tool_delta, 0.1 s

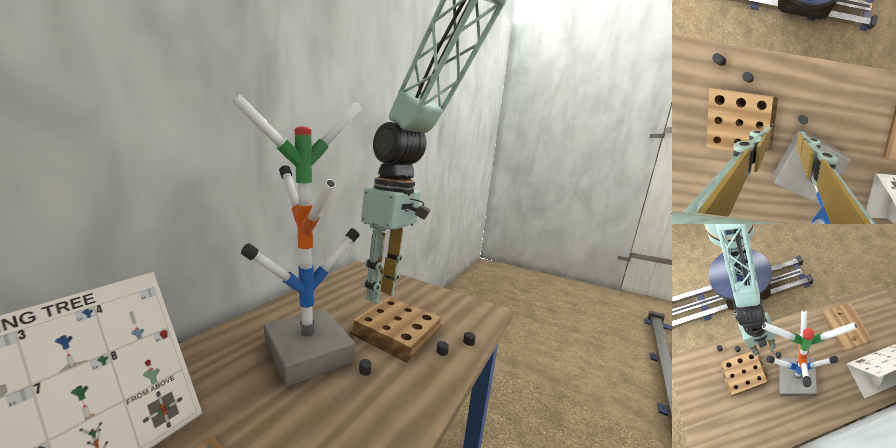R 111 347 677, -8 100 -2, -66 -7 -75, 52. Camera 534, 0 27 96, 100 -1 0

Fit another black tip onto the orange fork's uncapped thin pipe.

R508534546504502499500
